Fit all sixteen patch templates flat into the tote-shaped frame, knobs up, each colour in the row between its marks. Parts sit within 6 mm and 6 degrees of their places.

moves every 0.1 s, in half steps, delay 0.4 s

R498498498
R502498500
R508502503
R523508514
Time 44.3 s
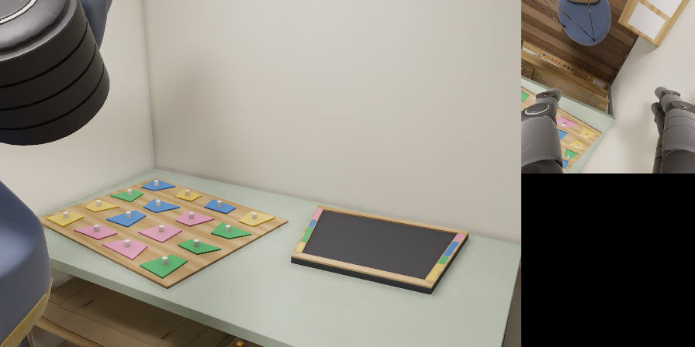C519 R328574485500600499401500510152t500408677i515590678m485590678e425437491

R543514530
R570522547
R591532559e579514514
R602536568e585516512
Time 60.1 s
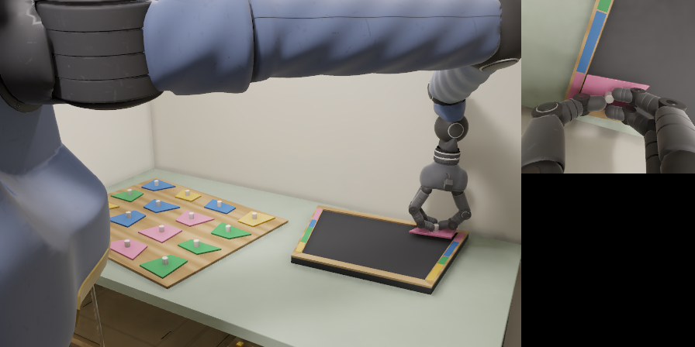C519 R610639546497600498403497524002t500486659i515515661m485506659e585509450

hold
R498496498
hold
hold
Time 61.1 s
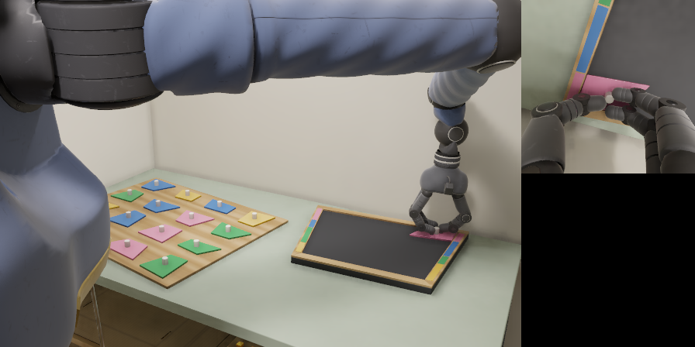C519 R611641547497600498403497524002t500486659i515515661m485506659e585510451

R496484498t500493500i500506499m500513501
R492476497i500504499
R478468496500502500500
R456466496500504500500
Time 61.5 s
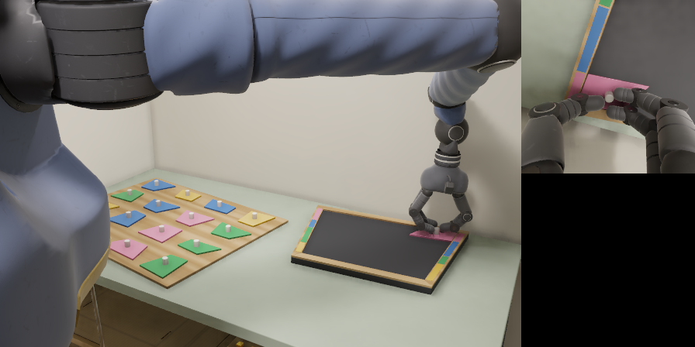C519 R611640547497600498403497524009t500482659i515518661m485510659e585510451

R424472495500508500500
R396484490500510500500
R377494488500512500500
R366498489500514502500e500500498
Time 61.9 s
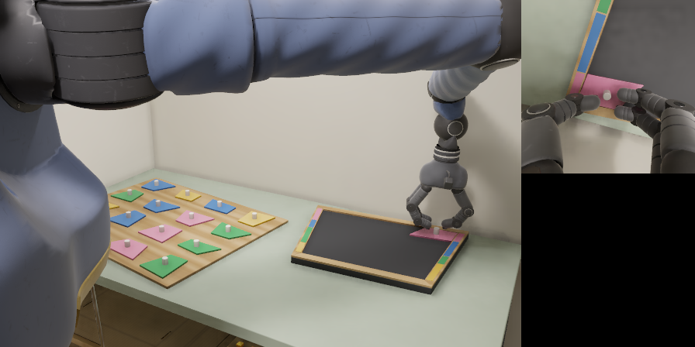C519 R608636547497600499403497525024t500476659i515523660m485521660e586508448

R362498489500516502500e497496508
R360496488500514502500
R360496488500514502500
R360498488500514502500
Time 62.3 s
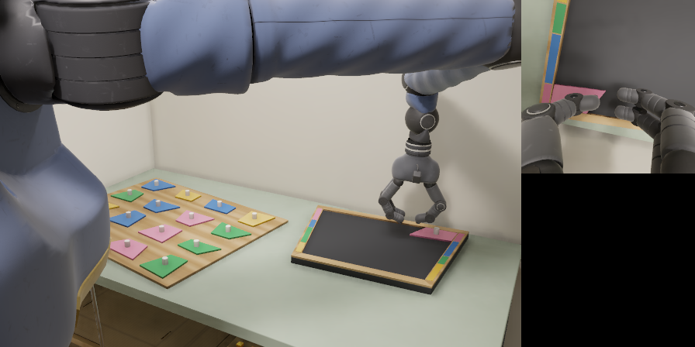C519 R585633545498600499406498533024t500476659i515523660m485522660e587507443

R358498488500514504500
R358498488500514504500e484498543
R360498488500514502500e481498550
R358498488500514502500e476500558
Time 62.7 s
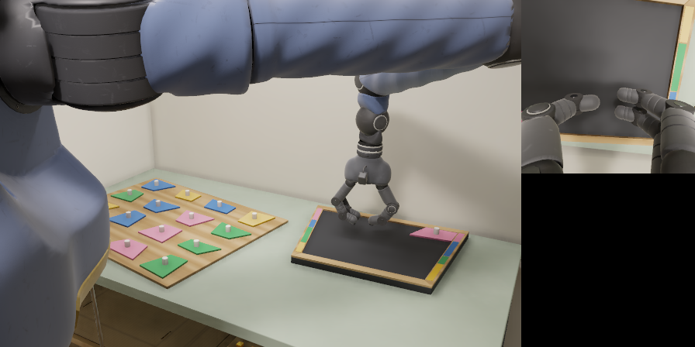C519 R556633543498600500410498543024t500476659i515523660m485522660e586508447

R360498488500514502500
R360498488500514502500
R360498488500514502500e463506573
R360496488502514502500e454504578
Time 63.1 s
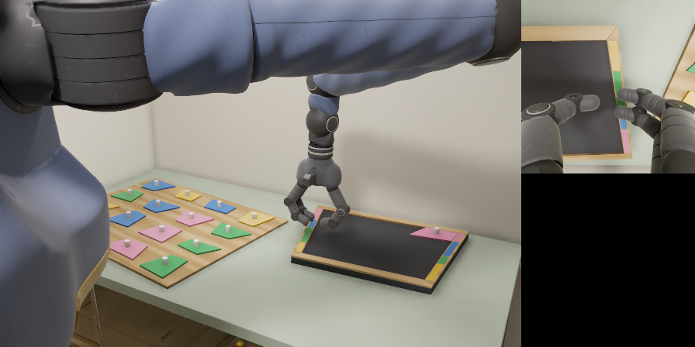C519 R526633541497600501415497553024t500476659i515523660m485522660e582508458

R360496488502514502500e448506581
R360496488500514502500e444510585
R360498488500514502500
R360498488500514502500e427514591
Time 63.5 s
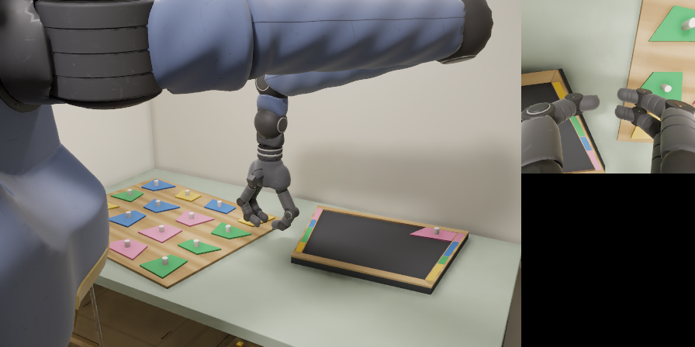C519 R496633538497600501421497562024t500476659i515523660m485522660e573509475

R362498489500514502500e421508589
R365498487500514502500e417508584
R375496488500512502500
R387496489502512502500
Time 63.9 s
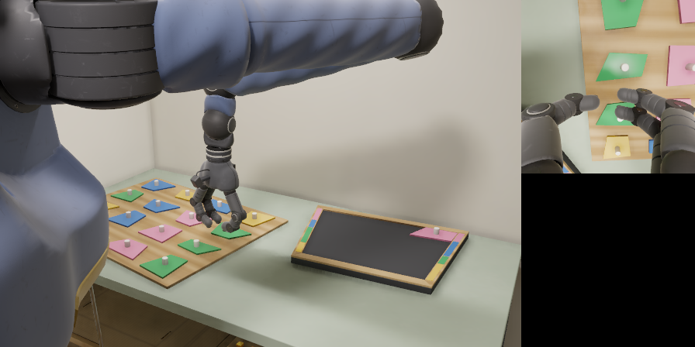C519 R466633536497600502429496570024t500476659i515523660m485522660e557511495

R402498491502510502500
R418498492500508502500e433508544
R436500494500506500500e446502535
R452504495500504500500
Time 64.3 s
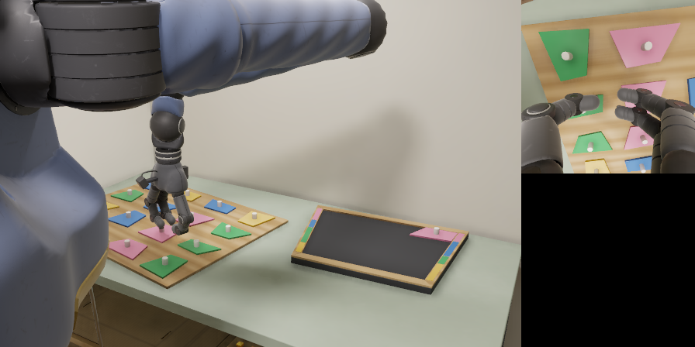C519 R438633534497600502436496577024t500476659i515523660m485522660e538513513

R470510495e474486518
R484512496500502502500e481474512
R490510497
R496510498
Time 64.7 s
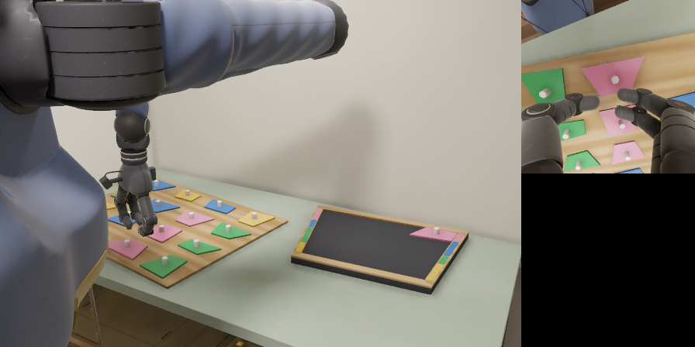C519 R422633533497600503441496580024t500476659i515523660m485522660e525514522

R500510498
R498506500
hold
hold
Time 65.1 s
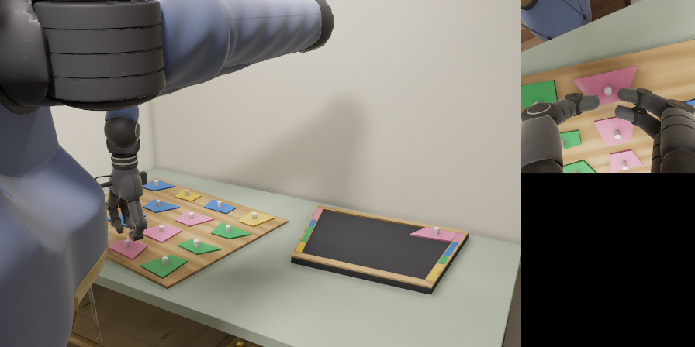C519 R419636533496600503442496581024t500476659i515523660m485522660e521511524

R498498498
hold
hold
hold
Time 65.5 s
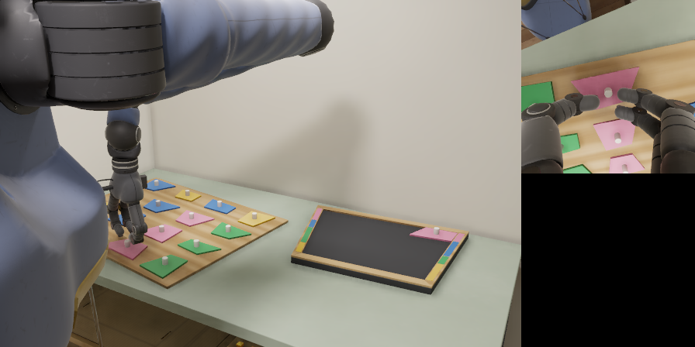C519 R419638533496600503442495581024t500476659i515523660m485522660e521512524

hold
hold
R498498500
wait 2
R498498498
hold
R498500498t500506500i500495500m500496501
R498508498t500507500
R496516498500500498500i500495500m500495500
R496522498t500504500i500494500m500494500
R498522500t500503500i500495500m500494500
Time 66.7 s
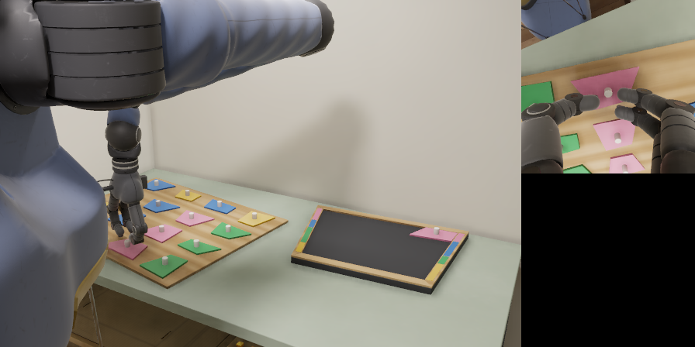C519 R419638533496600503442495581023t500477659i515522660m485521660e522512524

R498514498t500503500i500495500m500495500
R498504498t500503500i500494500m500494500
Rt500498500i500500499m500494499
Rt500499500i500499499m500498500
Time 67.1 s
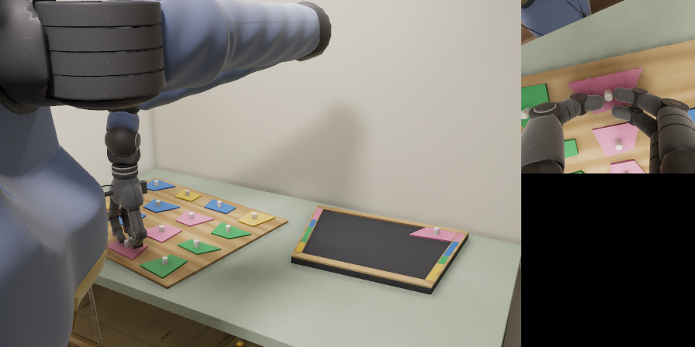C519 R419643533497600502442496581008t500484659i515515661m485514661e520516524

Rt500501499i500497498m500500499
Rt500504498i500495498m500499498
Rt500505498i500494498m500498498
hold
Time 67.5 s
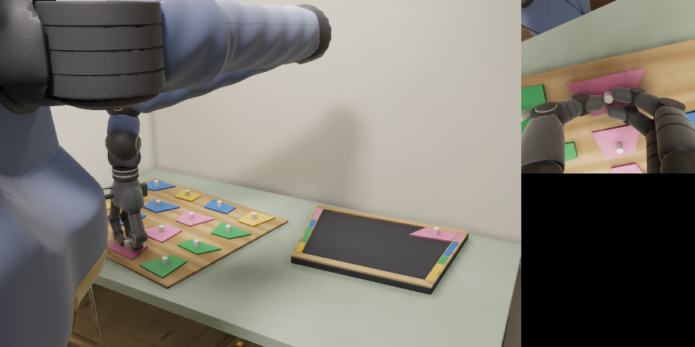C519 R419643533497600502442496581005t500484658i515514660m485509660e520516524

R498496498t500505498m500498499
R498484498500498500500i500493497
R502468498500496500500t500505498m500498500e508474499
R516454500500490500500i500492497
R536448503500478498500
R567460509500462498500
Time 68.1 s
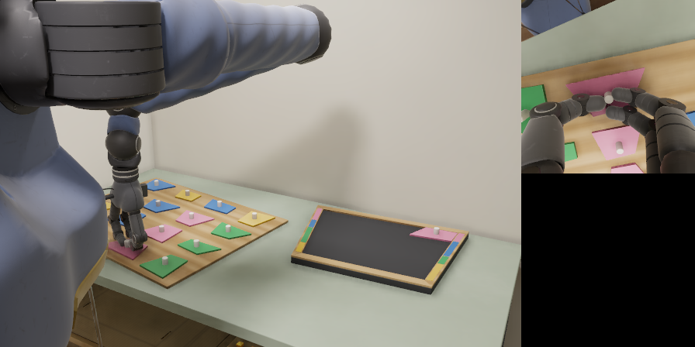C519 R419643533497600502441496581003t500485658i515514661m485507658e521516524

R594480509500446498500t500506497m500499500
R611492513500436496500e586478438
R617496513500432496500e585474434
R619496514500432496500e579478431
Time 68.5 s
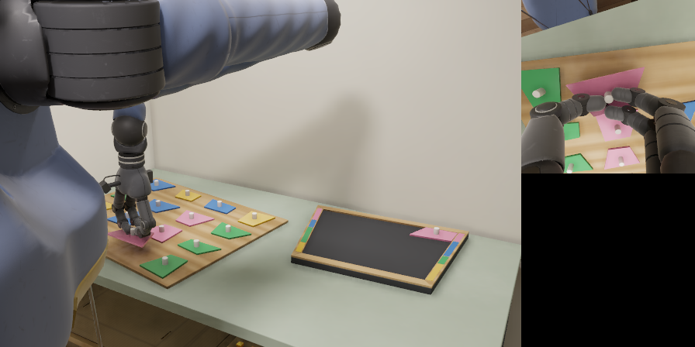C519 R427633534497600502428496570002t500485658i515514661m485505658e529507519

R617496513500432496500e579482427
R615498513500432496500e571488429
R615496511500432496500e563490430
R617496513500432496500e561488430
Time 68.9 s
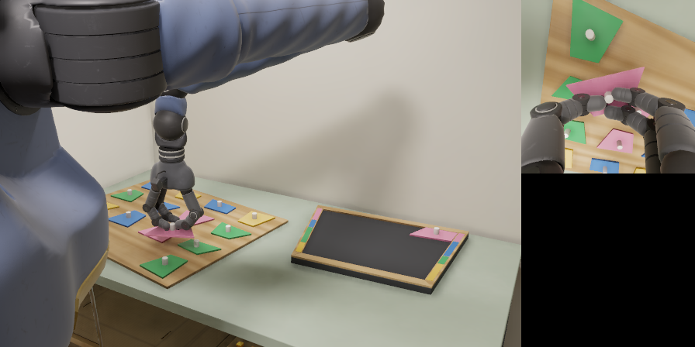C519 R453633537498600501404497527001t500486659i515514661m485505658e547502505

R615498513498432496500e553490435
R617496513498432496500e546488438
R615498511500432496500e540492442
R615494513500432496500
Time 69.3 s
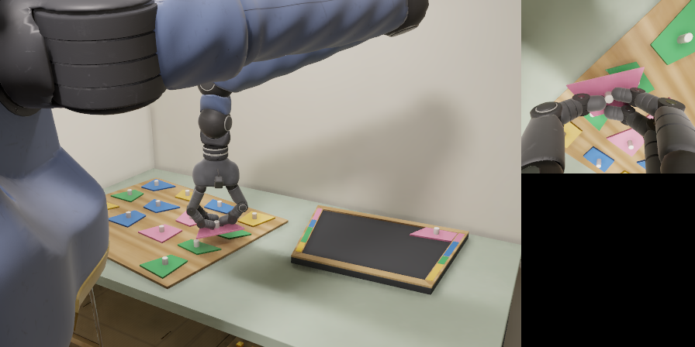C519 R478633540498600501403498477001t500486659i515514661m485505658e562499489

R615498513500432496500
R615496513500432496500e527496452
R615496513498434496500e524492456
R615496513498434496500e520492462
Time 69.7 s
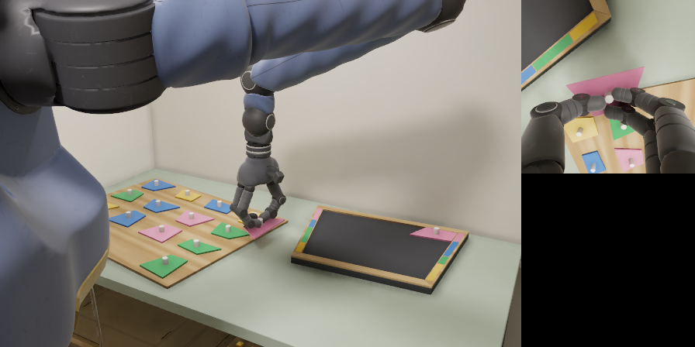C519 R504633543500600500427500432001t500486659i515514661m485505658e571496476

R615496511498432496500
R615496511498432496500
R617496511498432498500e510496479
R617496513498432498500e505490486
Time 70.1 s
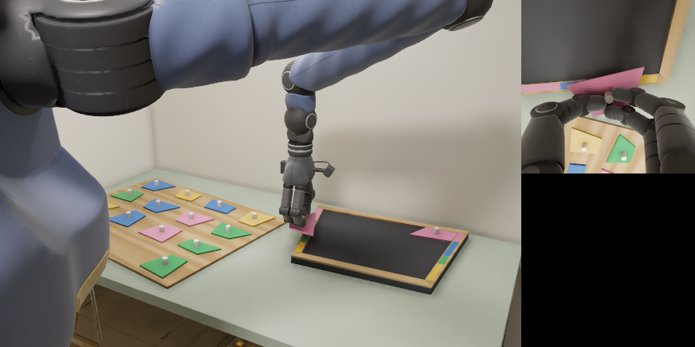C519 R530633546501600499468499405001t500486659i515514661m485505658e577495465

R613494513498432496500e505504490
R609496513498436496500i500491496e509532489
R599496512498442498500e511546487
R584496506498450498500e509542489
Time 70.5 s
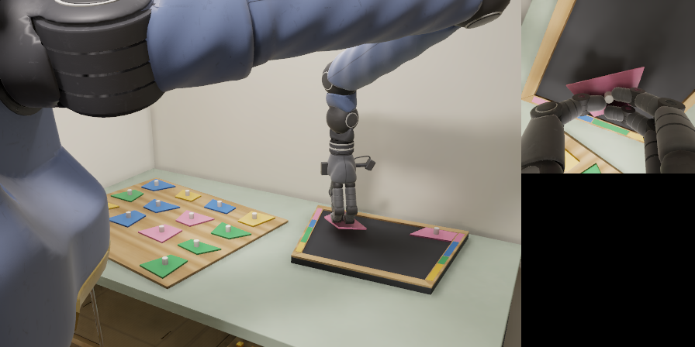C519 R556633549502600498519498402001t500486659i515514661m485505658e580493459

R566498504498460498500e502530502
R548500505498470496500e499524506
R532504503500480496500e499526506
R520508502500488498500
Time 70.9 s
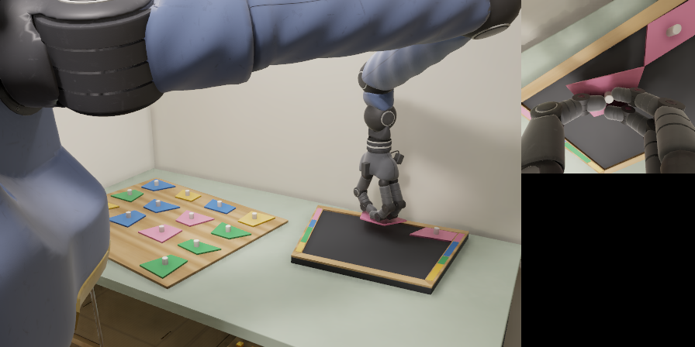C519 R578633552503600498559496419001t500486659i515514661m485505658e582499455

R510510499500494500500
R502512498
R498512498500498498500
R496506498
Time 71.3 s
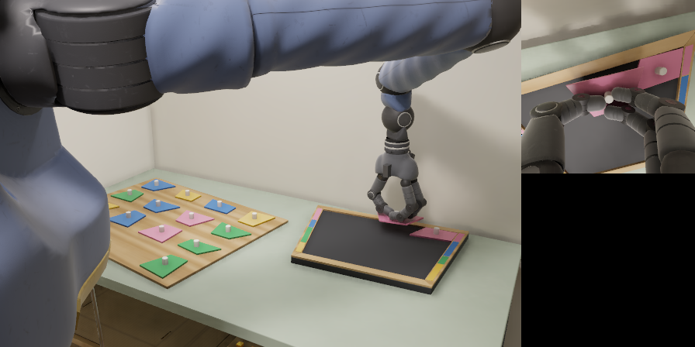C519 R586635553504600498572495430001t500486659i515514661m485505658e583503455

R496502498
hold
R498496500
hold
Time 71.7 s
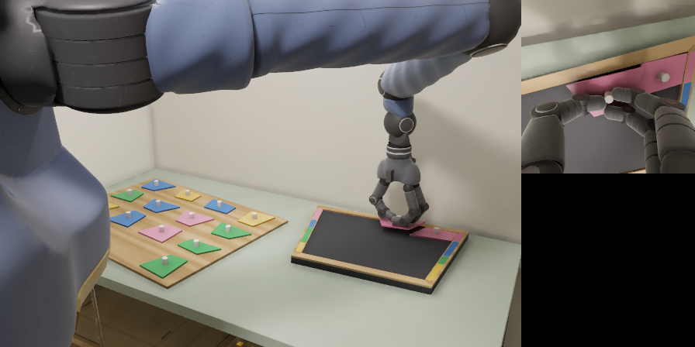C519 R587638553505600498573495432001t500486659i515514661m485505658e582504456

hold
hold
hold
hold
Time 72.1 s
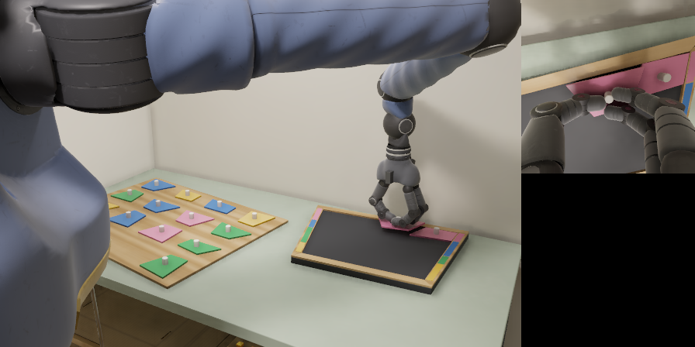C519 R587638553505600498573495432001t500486659i515514661m485505658e582504456

R498494498
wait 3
R496500498502500502500
R496504498502498504500
R498506496
R500506498502498500500
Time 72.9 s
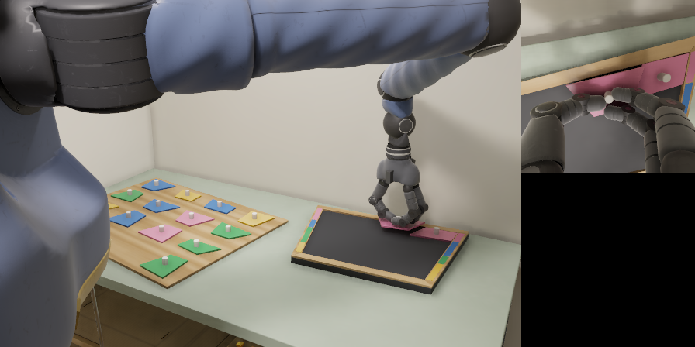C519 R587638553505600498573495432001t500486659i515514661m485505658e582504456

R502506498
R504502496
R505502494
R502502496
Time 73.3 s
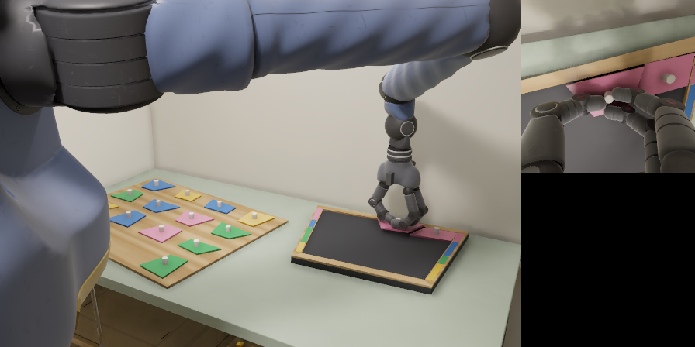C519 R587640553503600499574497433001t500486659i515514661m485505658e583505456

hold
hold
hold
Rt500503499i500495498
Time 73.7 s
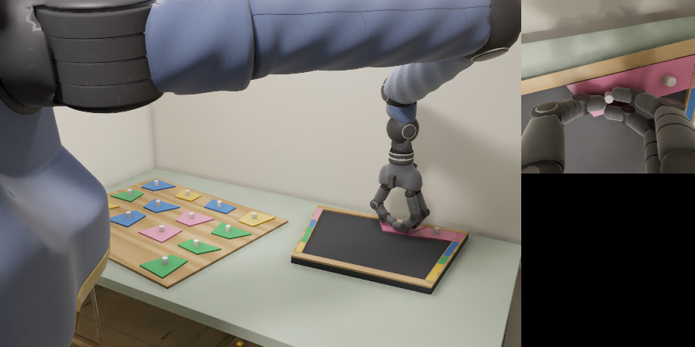C519 R588641553503600499574497433001t500486659i515514661m485505658e583506455

R498494498t500500501i500499500
Rt500498500i500502500m500502500
R498494498t500497500i500503500m500503500
R498494498t500496499i500504499m500505500
R498490498t500492499i500507499m500512501
R496484498i500507499m500514502
R492476497t500495500i500505499m500512502
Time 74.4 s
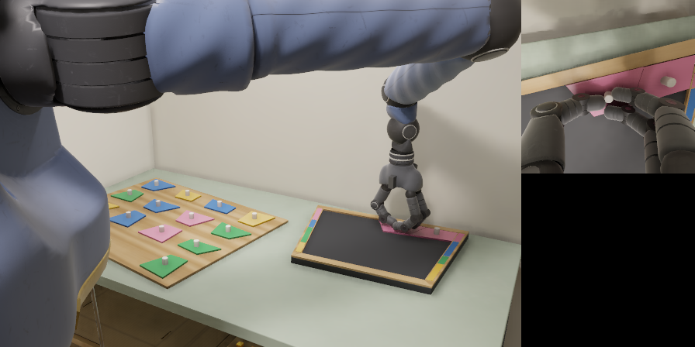C519 R588641553503600499574497433003t500484659i515515662m485505658e583506455

R478466500500502500500i500502499m500507501
R459462504500504500500
R431472511500508500500
R404484513498510500500m500501500e485494535
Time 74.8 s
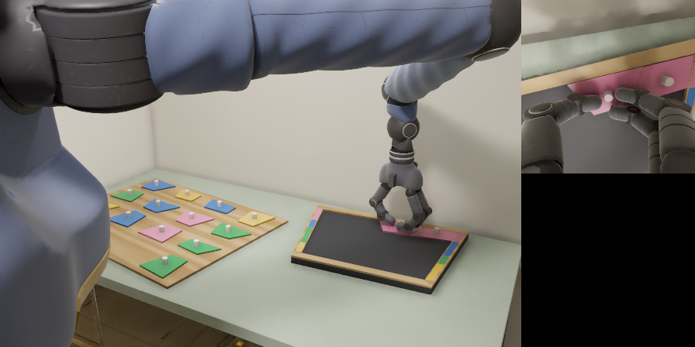C519 R588639553503600499574497433020t500477658i515522661m485517659e583505454

R384494515498510500500e480494544
R374496518500512502500
R370496517500512502500
R368496515500512500500
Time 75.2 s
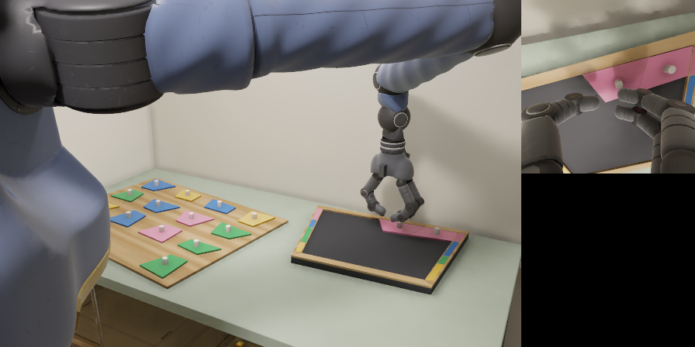C519 R574633555503600499570497429024t500475659i515523660m485522660e582503457

R368496517500512500500e466502563
R370496517500512502500e461500567
R370496517500512502500e457504568
R370498515500512502500e453508570
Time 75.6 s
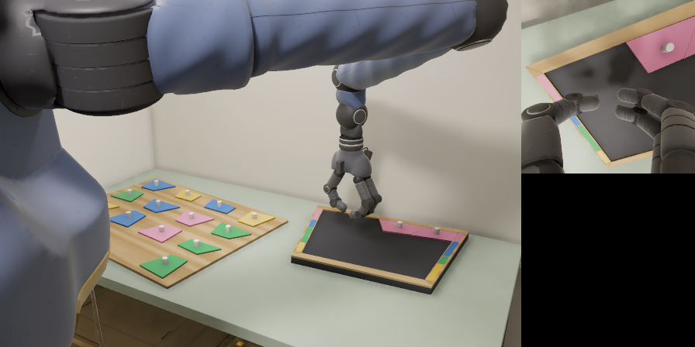C519 R550633558503600499564497424025t500475659i515523660m485522660e577503467

R370498517500512502500e449510571
R370494519500512502500e447508569
R368498515500512502500e443512571
R370496515500512500500e439512570
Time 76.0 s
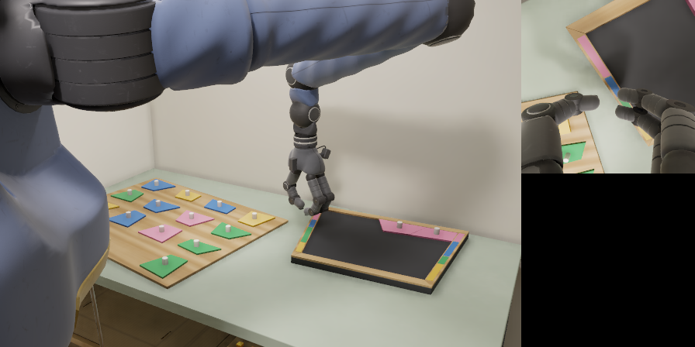C519 R522633562504600498557496418025t500475659i515523660m485522660e568503481

R372496518500512500500e435508570
R374500514500512500500e433514566
R382494517500512500500e430510563
R392498512500510502500e432512556
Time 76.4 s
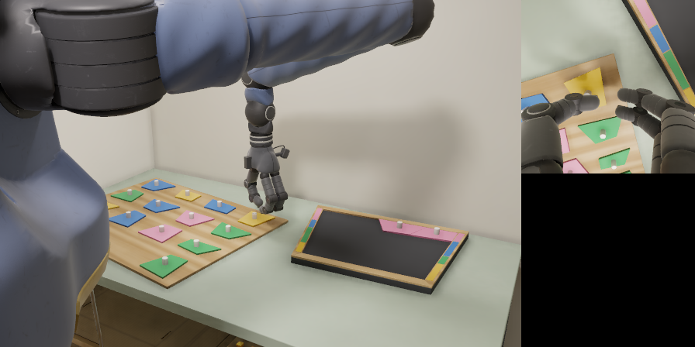C519 R494633567503600497549496413025t500475659i515523660m485522660e555503497

R406498511500508502500e441500547
R425496511500506500500e444480541
R441498508500506500500e451484533
R455502504e466500523
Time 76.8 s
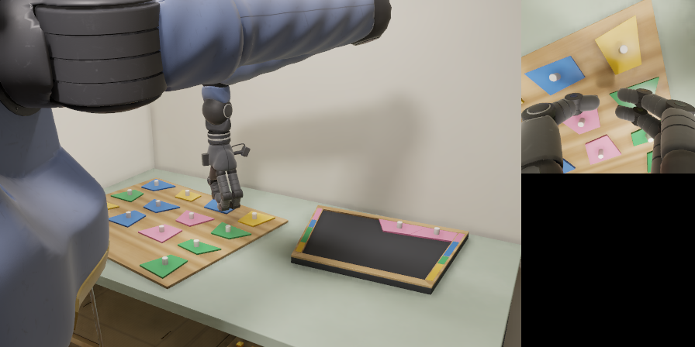C519 R468633570503600497541496409025t500475659i515523660m485522660e540505511

R472508501502502500500
R484512500
R492514497
R496512498
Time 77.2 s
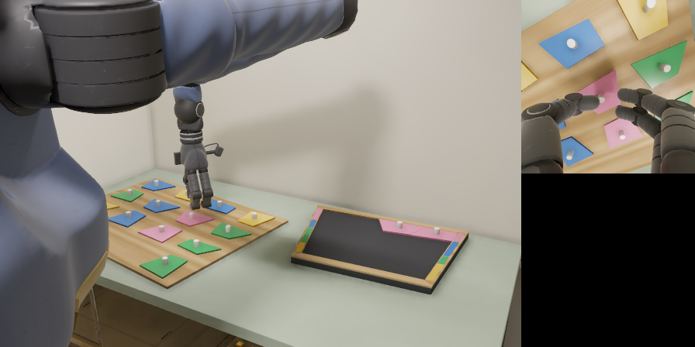C519 R453633573503600496536495407025t500475659i515523660m485522660e529502519

R498508498
R498504500
hold
hold
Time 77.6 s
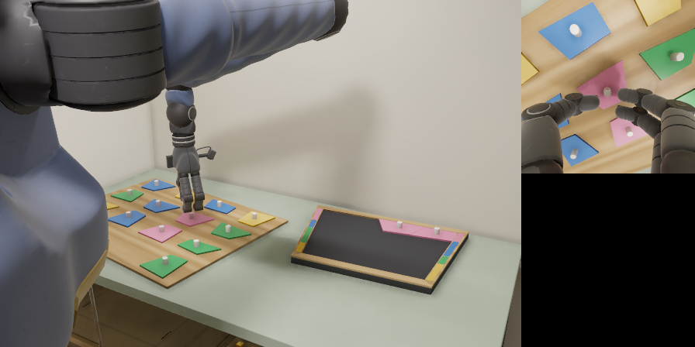C519 R450637573503600497536496407025t500475659i515523660m485522660e528505520

hold
R498498498
hold
hold
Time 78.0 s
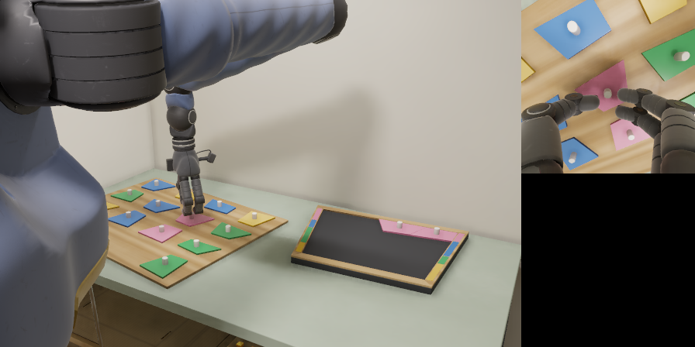C519 R450638573503600497536496407025t500475659i515523660m485522660e527505520

hold
R496506498498500500500t500505500i500495500m500495500
R494516497
R496524498t500505500m500495500
R498524498t500503500i500495500m500495500
R498514498t500503500i500495500m500495500
Rt500503500i500495500m500495500
R498500498500502500500t500503500i500495500m500495500
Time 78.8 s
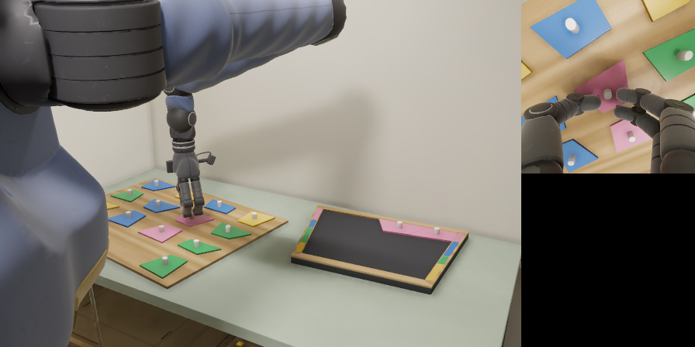C519 R449641573503600496536495407017t500480659i515519660m485519660e526508521

Rt500503500i500501500m500495500
Rt500500501i500501500m500495500
Ri500499500m500500499
Rt500500499i500496499m500500499
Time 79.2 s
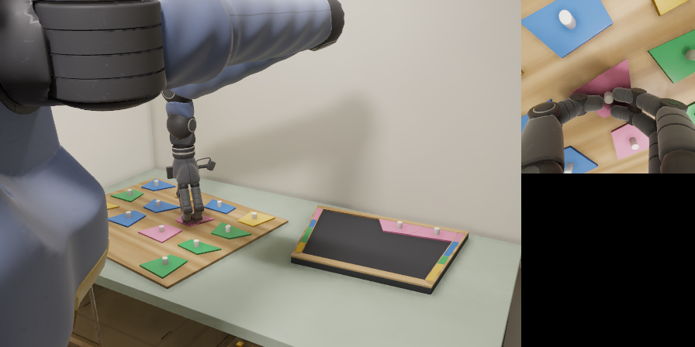C519 R449643573503600496536495407008t500483658i515515660m485513660e526509521

Rt500503499i500494498m500499499
R498496498t500504498i500494497m500497498
R500482498
R504468498500502500500t500505498i500493497m500497499
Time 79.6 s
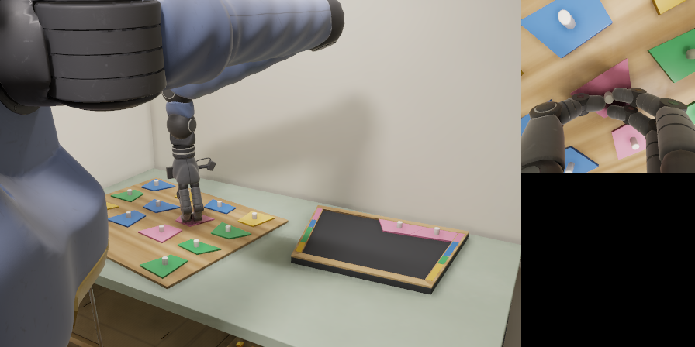C519 R449644573503600496535495406005t500484658i515514660m485510659e526509521

R518452498502514500500
R539448494502530498500
R571460491502552498500t500505498m500499500e558490459
R599478492502572500500i500492497m500499500e576498445
R624492488502586500500
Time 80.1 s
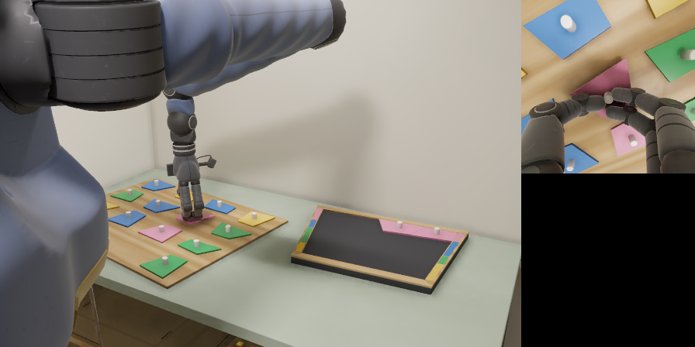C519 R450639573502600496533496406003t500485658i515514660m485507658e529506519

R636496489502594500500
R640500487502598500500t500506497i500491496m500499500
R636496487504598500500
R636496485502598498500e572514421
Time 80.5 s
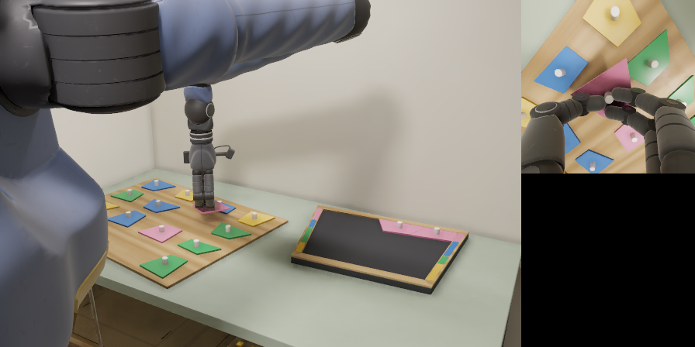C519 R468632572501600497490497401002t500485658i515514661m485505658e545505507

R638496487502598500500e564508422
R638496489502598500500e558512425
R638496487502600500500e551518427
R636496489502598502500e545518432
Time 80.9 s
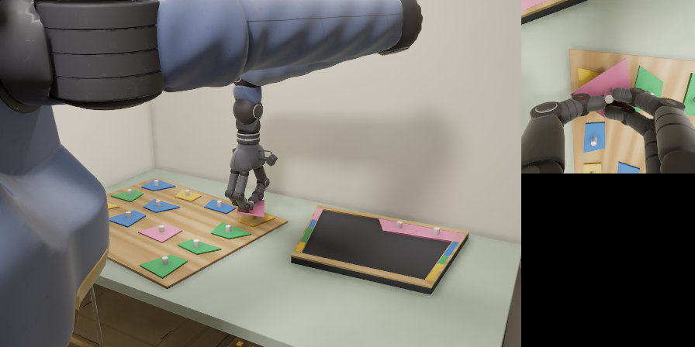C519 R498633569499600499426499433001t500486659i515514661m485504658e563509489

R634496489500594502500e534514439
R626498488500588502500
R612498489500580500500
R595498489500570500500
